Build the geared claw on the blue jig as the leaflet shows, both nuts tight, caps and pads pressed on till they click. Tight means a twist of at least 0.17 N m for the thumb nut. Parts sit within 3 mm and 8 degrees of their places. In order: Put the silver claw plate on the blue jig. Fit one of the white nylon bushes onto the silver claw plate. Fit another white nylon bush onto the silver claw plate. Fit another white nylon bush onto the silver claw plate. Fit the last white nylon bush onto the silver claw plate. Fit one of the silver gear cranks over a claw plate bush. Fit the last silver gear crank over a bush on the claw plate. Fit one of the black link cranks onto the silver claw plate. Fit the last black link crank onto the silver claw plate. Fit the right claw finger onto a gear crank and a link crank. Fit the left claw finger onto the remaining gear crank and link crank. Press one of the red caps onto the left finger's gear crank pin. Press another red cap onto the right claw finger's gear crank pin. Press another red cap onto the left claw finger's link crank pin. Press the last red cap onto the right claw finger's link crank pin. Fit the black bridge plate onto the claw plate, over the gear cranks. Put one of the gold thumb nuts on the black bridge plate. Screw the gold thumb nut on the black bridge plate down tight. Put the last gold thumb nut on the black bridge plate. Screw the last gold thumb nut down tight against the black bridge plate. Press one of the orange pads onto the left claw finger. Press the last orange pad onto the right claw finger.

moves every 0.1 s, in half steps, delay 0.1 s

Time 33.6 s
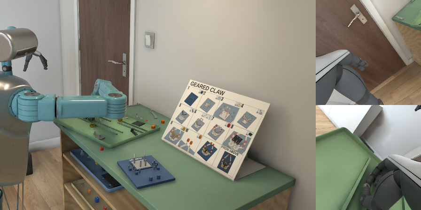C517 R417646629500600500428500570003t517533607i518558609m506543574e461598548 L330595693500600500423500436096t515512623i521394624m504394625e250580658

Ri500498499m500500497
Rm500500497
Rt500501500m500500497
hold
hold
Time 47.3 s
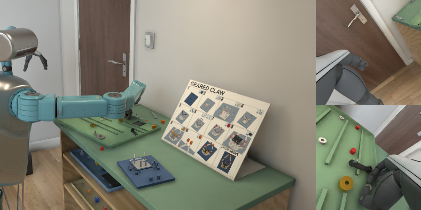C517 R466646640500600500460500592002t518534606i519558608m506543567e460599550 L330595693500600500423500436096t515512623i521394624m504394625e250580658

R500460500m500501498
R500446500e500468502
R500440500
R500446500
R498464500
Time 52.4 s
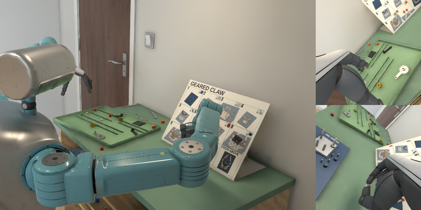C517 R529628508499600499472500596003t517533607i518558608m506544564e522590418 L415595581500600500414500449096t515512623i521394624m504394625e331581558

R395498510499494504500e498486501
R395500510499494504500
R393502510500494506500
R397506509499494504500
R405510509499494504500
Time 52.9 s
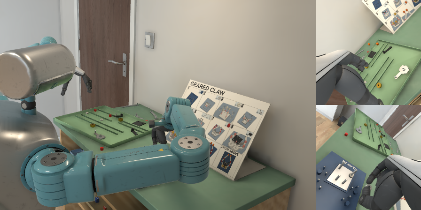C517 R502627510496600498468500595003t517533607i518558608m506544564e522587418 L415595581500600500414500449096t515512623i521394624m504394625e331580558

R419514508499496504500
R445522505e495500520
R472528503499498502500t501503499i501496498m500500501e498504509
R490520501t501502499
Ri501497499m500500502
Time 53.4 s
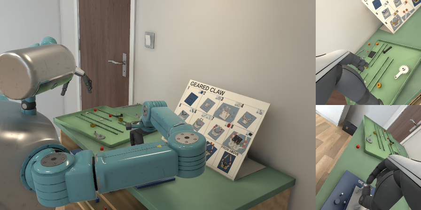C517 R484632512493600497465500594003t517533607i518558608m506544564e520587423 L415595581500600500414500449096t515512623i521394624m504394625e331581558

Rt500502499m500500502
R500500500m500500502
Ri500497498
hold
hold
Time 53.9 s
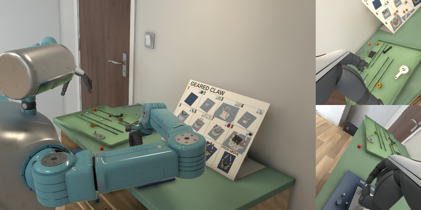C517 R484633512493600497464500593003t518533607i519557608m506544567e520588424 L415595581500600500414500449096t515512623i521394624m504394625e331580558

R499500502
hold
hold
hold
R500502500
R499504498
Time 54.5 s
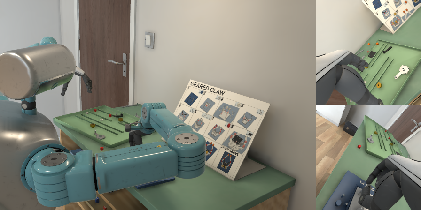C517 R483633512493600497464500593003t518533607i518557608m506544567e520588424 L415595581500600500414500449096t515512623i521394624m504394625e331580558

R499508498
R500510500
R500508500
hold
hold
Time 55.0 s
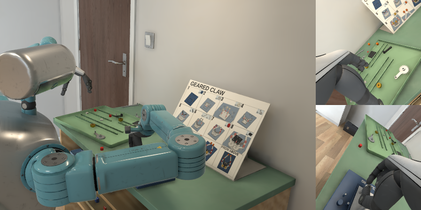C517 R483635512493600497464500593003t518533607i518557608m506544567e520589424 L415595581500600500414500449096t515512623i521394624m504394625e331580558

hold
R501510502
R500522500
R500530500
R500532500
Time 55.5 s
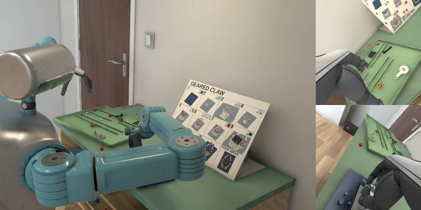C517 R483637512493600497464500593003t518533607i518557608m506544567e520590424 L415595581500600500414500449096t515512623i521394624m504394625e331580558

R500528500
R500524500
hold
R500506500
hold
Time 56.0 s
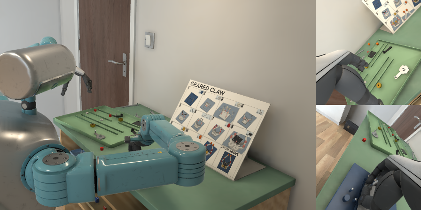C517 R483643512493600497464500593003t518533607i518557608m506544567e521593424 L415595581500600500414500449096t515512623i521394624m504394625e331580558

hold
Lm500501500
Li498500500m500515500
Rm500500499 Li496500500m500547485
Li495500500m501555465
Lm502541453
Li498500500m502518464
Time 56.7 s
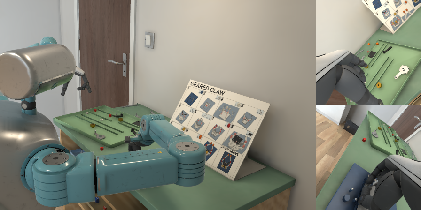C517 R483643512493600497464500593003t518533607i518557608m506544566e521593424 L415595581500600500414500449076t515512623i517395624m505447601e331580558

hold
hold
hold
Rt499503498i501496498
Rm500500499 L498500501
L495502504499498498500
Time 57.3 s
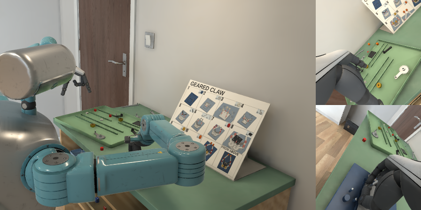C517 R483643512493600497464500593003t518533607i518557608m506544566e521593424 L415595581500600500414500449071t515512623i516394624m506457575e331580558

L491504505497496497500e490506494
Rm500500499 L488506508495496497500e488506493
L488508508495496497500e488512495
L487512506495496495500e491518496
L489510505495496495500e489522497
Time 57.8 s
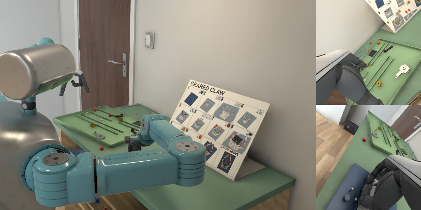C517 R483643512493600497464500593003t518533607i519557608m506545565e521593424 L413596582503600497416501446071t515512623i516394624m506457575e329583557

L493510504495498495500e493518498
L499514502493500496500e496516499
L502512499495500495500e498518501
L503510497495500495500e499522502
L503508497495502497500e499518502
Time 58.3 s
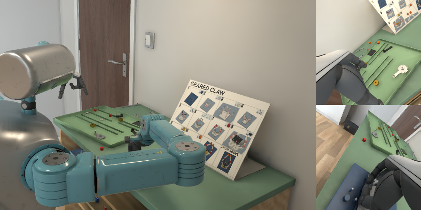C517 R483643512493600497464500593003t518533607i519557608m506545565e521594424 L412599582507599492417502445071t515512623i516394624m506457575e327588557

L503506497497502497500e499508504
L504506499e501506502
Le500504500
L500502500498500501500e500502500
hold
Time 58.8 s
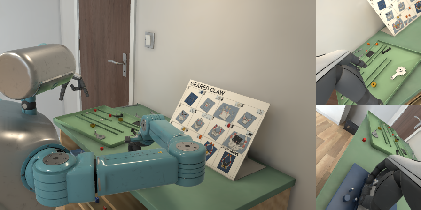C517 R483643512493600497464500593003t518533607i519557608m506545565e521593424 L413600582510599490416503446071t515512623i516394624m506457575e328590557

hold
hold
Rt500502499i500498499 L505504511501492502500t500495501i500504501e482442478
R500496500t500501500i500499500 L510506522501484502500t500490501i500510501e481410470
R500478500t500499500i500501500 L517508533499476504500t500487501i500511501e501412479
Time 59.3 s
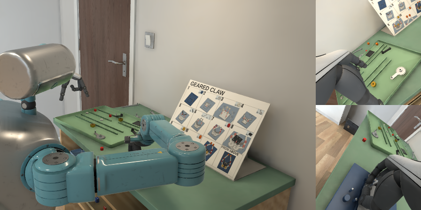C517 R483643512493600497464500593003t518533607i519557608m506545565e521593424 L413601583510599489417502444070t515511623i516396624m506457575e326587556

R501454502t500498500i500502500 L520510544499468504500t500488499i500513496
R502428499502506499500t500497500i500503500e498458494 L522516550500464506500t500489493i500513488
R504412493500512500500t500497500i499505500m500499503e498444486 L524514551502462506500t500488486i500514483
R514406475499520498500t500499500m500500506 L524516551501462504500t500489484i500511487
R528408457499526496500m500499507 L525516553501462504500t501491489i501510494
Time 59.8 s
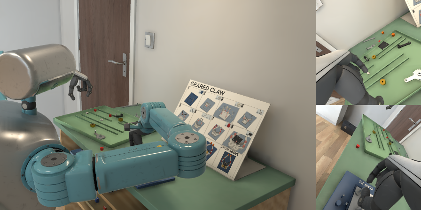C517 R484630512493600498468500595007t518530607i518561608m506544565e520585423 L418604593507599491436497423037t516490618i516419614m506457575e332565552

R543422438499530496500m500500506 L525516553503460503500t501489494i501510498
R552440426498532499500m500500502 L525516553504460505500t501490498i501505500
R558456416498532499500m500500502e501476404 L524516551504460505500t501490499i501505500
R559466411499532498500 L524518551501460504500t499501499i500502499
R561472411499530496500 L522522550501460504500t500496498i501509496m500500498
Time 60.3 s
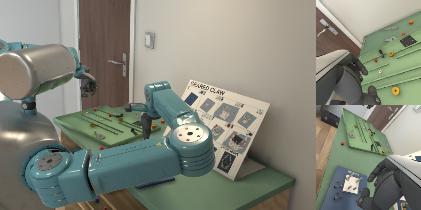C517 R493612498495600498492501600008t518530607i518563608m506544573e521576404 L424608606505600493463496407017t517476607i517431608m506457574e349553554

R563476410497530497500 L522526550503462503500t500503500i500502500m500499500e575494515
R563478410498530499500 L521530548503462503500t501498500e570512522
R560478409499532498500 L520534544503462503500i500500501m500500501e563528526
R562478408499532496500 L517540541504460505500t501491497i502509496m500500498e559538527
R562478408497532497500 L516544537503460503500t500499500i500499500m500501500e557542526
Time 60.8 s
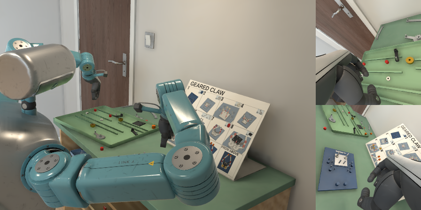C517 R509605474496600500520501598008t518530607i518563608m506543574e518577379 L429615619503600495498495400014t517474606i518435607m506456574e367554558

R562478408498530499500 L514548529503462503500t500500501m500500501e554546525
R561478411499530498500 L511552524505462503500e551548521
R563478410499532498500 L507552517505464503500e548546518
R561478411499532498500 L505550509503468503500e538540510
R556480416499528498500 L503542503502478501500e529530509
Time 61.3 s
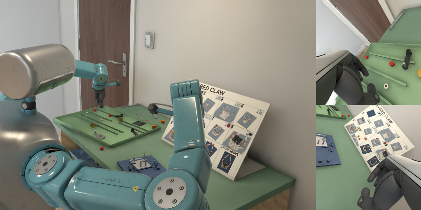C517 R527599448498600500549500587008t518530607i518563608m506543574e510582361 L433628628501600499536499407011t517472606i518434607m506457575e381565564

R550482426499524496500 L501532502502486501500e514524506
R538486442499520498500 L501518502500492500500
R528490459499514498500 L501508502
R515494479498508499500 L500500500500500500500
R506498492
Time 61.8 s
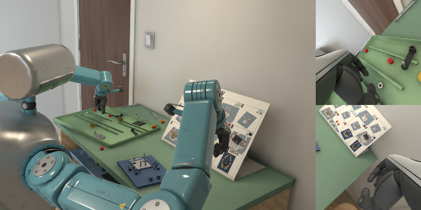C517 R539595430500600501566499575008t518530607i518563608m506543574e505586354 L433635628500600500548500412011t517472606i518434607m506457575e386571566

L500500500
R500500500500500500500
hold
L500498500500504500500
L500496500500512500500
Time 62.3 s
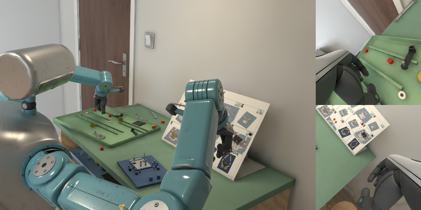C517 R540594429500600500567500574008t518530607i518563608m506543574e505586354 L433635628500600500548500412011t517472606i518434607m506457575e386571566

L500494500500520500500
L502492499500526500500
L502490499500532500500
L503490497500536500500
L505490496500536500500
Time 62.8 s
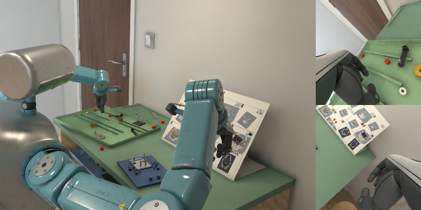C517 R540594429500600500567500574008t518530607i518563608m506543574e505586354 L434634628500600500530500405011t517472606i518434607m506457575e380569566

L508490498500536500500
L510492497499538498500
L510494497499538498500
L509494495500538500500
L511494495500538500500
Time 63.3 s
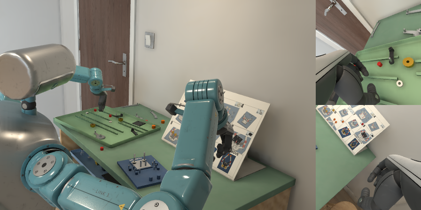C517 R540594429500600500567500574008t518530607i518563608m506543574e505586354 L436631627500600500497500400011t517472606i518434607m506457575e372569567

L511496495500536500500
L512498497499536498500
L512500497499538498500
L509500495500538500500
L511500495500536500500
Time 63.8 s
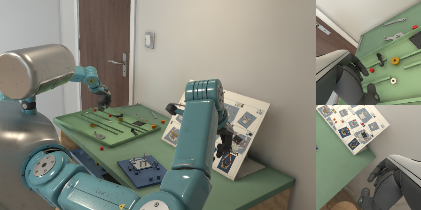C517 R540594429500600500567500574008t518530607i518563608m506543574e505586354 L439631626500600500463500407011t517472606i518434607m506457575e366571567

L512500497500536500500
L512500497500538500500
L511500495500538500500
L511500495500538500500
L511502495498538501500
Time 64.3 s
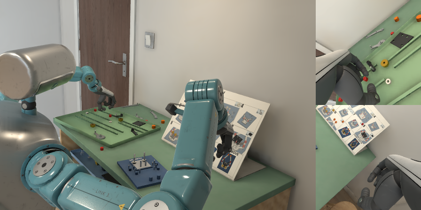C517 R540594429500600500567500574008t518530607i518563608m506543574e505586354 L442630625500600501434500425011t517472606i518434607m506457575e364574568

L511504495500538500500
L511504495499536498500
L510502497499536498500
L510504497500538500500
L509506495500538500500
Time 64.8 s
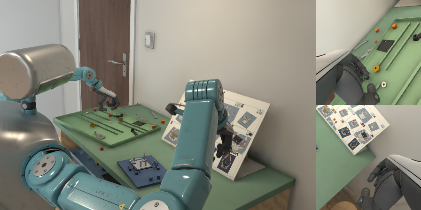C517 R540594429500600500567500574008t518530607i518563608m506543574e505586354 L444631624501600500413500450011t517472606i518434607m506457575e366579569

L509508495500538500500
L508510498500536500500
L506510498500532500500
L502512499500526500500
L500514500500518500500
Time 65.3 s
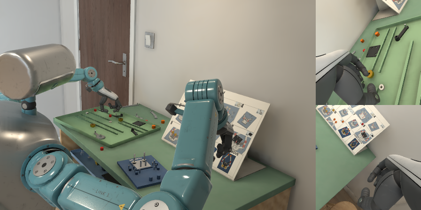C517 R540594429500600500567500574008t518530607i518563608m506543574e505586354 L447633623500600500402500481011t517472606i518434607m506457575e373583570

L500514500501510502500
hold
hold
hold
hold
hold
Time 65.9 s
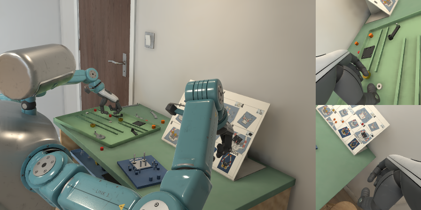C517 R540594429500600500567500574008t518530607i518563608m506543574e505586354 L447635623500600500401500490011t517472606i518434607m506457575e375585570

hold
L499500502
hold
L500500500
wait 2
L500516500
L499532498
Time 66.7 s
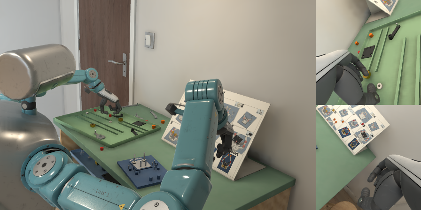C517 R540594429500600500567500574008t518530607i518563608m506543574e505586354 L446635623500600500401500490011t517472606i518434607m506457575e375585570

L499542498
L500542500
L500534500
L500526500
hold
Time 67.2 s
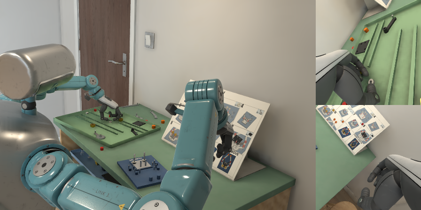C517 R540594429500600500567500574008t518530607i518563608m506543574e505586354 L446645623500600500401500490011t517472606i518434607m506457575e375589571

L500504500
hold
hold
L500502500
hold
hold
L500502500i500500501
hold
L500504500
hold
Li499500501
L500504500500500500500
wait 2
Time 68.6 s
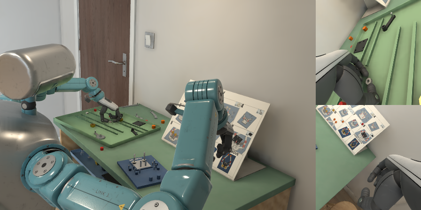C517 R540594429500600500567500574008t518530607i518563608m506543574e505586354 L447646623500600500401500490011t517472606i518435607m506457575e375590571

Lt500495500i500505501
hold
hold
Lt500498500i500505500
Li500505500
Lt500501500i500501500
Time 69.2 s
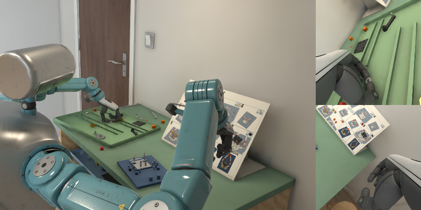C517 R540594429500600500567500574008t518530607i518563608m506543574e505586354 L447646623500600500401500490003t517467607i518441608m506457575e375590571

Lt500500499i500501499m500500499
L498502501t501498498i501502498m500500497
L498490501i500502499
L500472500t500497499i500503500m500500497
R500500500 L500452500i500503499m500500497
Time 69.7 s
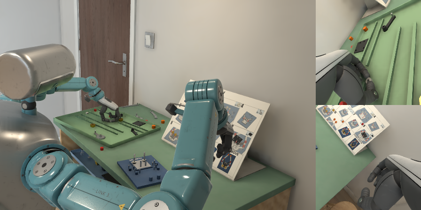C517 R540594429500600500567500574008t518530607i518563608m506543574e505586354 L446645623500600500401500490002t518466606i518442607m506456572e375590571

L500440500i501504499m500500497
L500442500t500497499m500500497
L502452499m500500497
L500472500
Lm500500497
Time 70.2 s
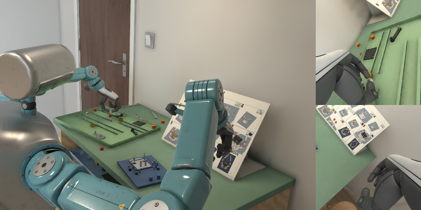C517 R540594429500600500567500574008t518530607i518563608m506543574e505586354 L447632623500600500401500490002t518466606i519442608m507456567e375584570

hold
L500500500
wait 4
L500498500
hold
hold
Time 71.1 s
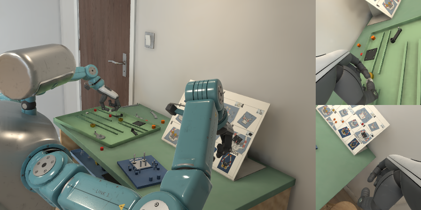C517 R540594429500600500567500574008t518530607i518563608m506543574e505586354 L446631623500600500401500490002t518466606i519442608m507456565e375583570

hold
L499480496500496500500
L493456489500492500500
L481436474500486500500e447456489
L470428456500482500500e425456485
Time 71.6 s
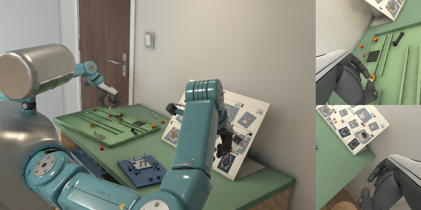C517 R540594429500600500567500574008t518530607i518563608m506543574e505586354 L445625621500600500401500486002t518466606i519442608m507456565e373581570

L457428439500480500500
L450436429500480500500
L444442422500480500500
L442446416498480501500
L440450415498480501500
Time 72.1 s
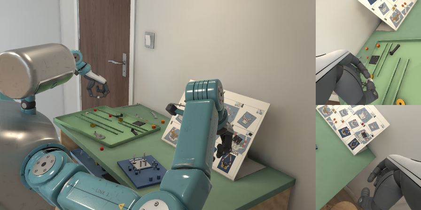C517 R540594429500600500567500574008t518530607i518563608m506543574e505586353 L433608604501600501405501468002t518466606i519442608m507456565e350574565

L442454416498480501500
L446458423498480501500
L450462431499482502500
L461470446499486502500
L471478462499490502500
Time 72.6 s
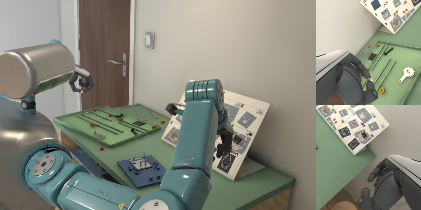C517 R540594429500600500567500574008t518530607i518563608m506543574e505586353 L419597584501600502412502452002t518466606i519442608m507456565e334580560

L484488479
hold
hold
L500500500498500501500
hold
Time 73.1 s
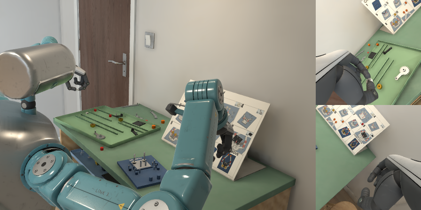C517 R540594429500600500567500574008t518530607i518563608m506543574e505586353 L416594580500600501414501449002t518466606i519442608m507456565e332581559

hold
L498502501
L495502504500498500500
L491502505
L489502505498496499500
L488504508497496497500e487506491
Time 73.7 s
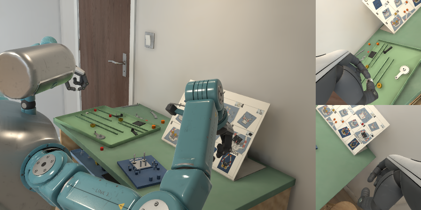C517 R540594429500600500567500574008t518530607i518563608m506543574e505586353 L415595581500600500414500448002t518466606i519442608m507456565e332582559

L488506508497496497500e485508492
L488504508497496497500e488508493
L488508508495496497500e488514495
L489508505495496495500e488512493
L491510505495496495500e491518496
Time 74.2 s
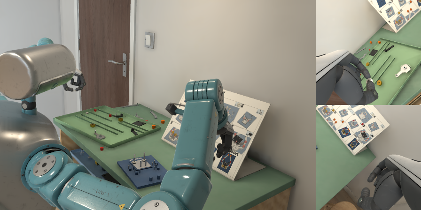C517 R540594429500600500567499574008t518530607i518563608m506543574e505586354 L412596583503600497416501445002t518466606i519442608m507456565e329584557

L495510504497498497500e493518498
L498510501497500497500e495512497
L502508499495500497500e498510501
Re501498502 L502508499495500497500e500510500
L502508499497500497500e501512502
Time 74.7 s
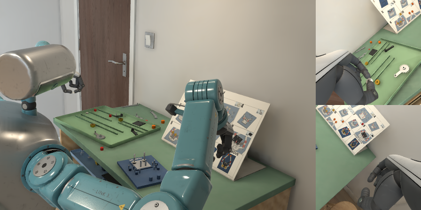C517 R540594429500600500567500574008t518530607i518563608m506543574e505586354 L411598583507599493417502444002t518466606i519442608m507456565e327588557

L502502499
L502504499498502499500
hold
L500500500500500500500
Lt501497499i500504497m500499500
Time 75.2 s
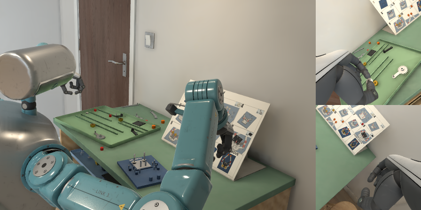C517 R540594429500600500567500574008t518530607i518563608m506543574e505586354 L412600583509599491417502444002t518466606i519442608m507456565e328591557

hold
hold
Re498500501 L506504492500504500500e511518509
L518504483500508500500e527534522
L527502478502512499500
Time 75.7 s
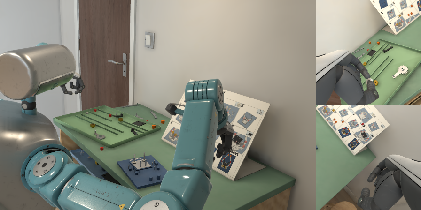C517 R540594429500600500567499574008t518530607i518563608m506543574e505586354 L412600582509599491417502445003t519467607i518442607m507455565e329592558

L539506467504518499500
L551510453504526499500
L567512440504532501500
L575514434504534501500
L578514429504536499500
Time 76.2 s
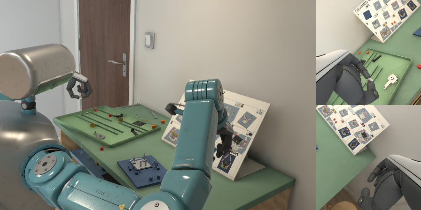C517 R540594429500600500567500574008t518530607i518563608m506543574e505586354 L424602572508599492408504462003t519467607i518442607m507455565e343602565

L576514430504538499500
L577514431504538499500
L577514431504538499500
L576514430504538499500
L577514431504536499500
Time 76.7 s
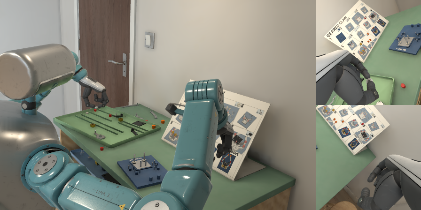C517 R540594429500600500567500574008t518530607i518563608m506543574e505586354 L444606554505600494400505495003t519467607i518442607m507455565e367609570

L579514431502536499500e585500493
L579514431502536499500e584496490
L576512430504538499500
L576514430504538499500
L577514431504538499500
